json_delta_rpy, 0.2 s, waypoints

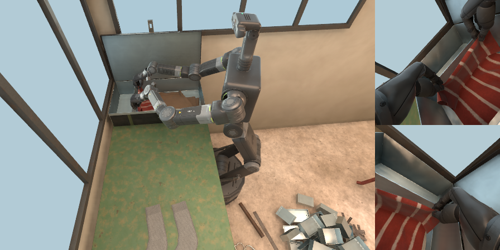R 716 -207 927, 17 3 -99, 97 19 17, 0, tips 16 40 125, 22 50 126, 7 50 126, -13 47 122, -27 49 110. L 649 -22 927, 18 -1 -98, -98 3 -18, 0, tips 20 -42 125, 22 -55 127, 8 -51 125, -13 -47 122, -27 -49 110. Base. Camera 74 890 1933, 14 -62 -77, -97 -22 0

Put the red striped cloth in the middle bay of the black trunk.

{"right": {"position": {"x": 1.8, "y": 1.4, "z": -7.6}, "thumb": {"thumb_x": 5.2, "thumb_y": 41.0, "thumb_z": -23.3}, "index": {"index_x": -3.7, "index_y": -22.7, "index_z": -11.3}, "middle": {"middle_x": -1.8, "middle_y": -12.0, "middle_z": -6.6}, "ring": {"ring_x": 0.0, "ring_y": 0.2, "ring_z": 0.0}, "little": {"little_x": -0.4, "little_y": 0.4, "little_z": 0.0}}, "left": {"position": {"x": 2.4, "y": 0.8, "z": -7.3}, "thumb": {"thumb_x": 0.6, "thumb_y": -41.6, "thumb_z": -23.7}, "index": {"index_x": -4.1, "index_y": 26.8, "index_z": -12.8}, "middle": {"middle_x": -3.1, "middle_y": 11.6, "middle_z": -6.6}, "ring": {"ring_x": 0.0, "ring_y": -0.7, "ring_z": 0.0}, "little": {"little_x": 0.0, "little_y": 0.1, "little_z": 0.0}}, "base": {"forward": 0.1, "left": -0.1, "turn_left": 0.0}}
